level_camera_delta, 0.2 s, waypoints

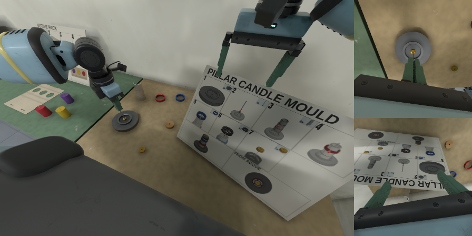R 169 161 273, 0 100 0, -92 0 38, 110. L -243 350 352, 0 100 0, 74 0 -68, 3. Camera 451, 0 77 64, 100 0 0

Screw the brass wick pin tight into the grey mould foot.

R500500500 L500501499500515500497
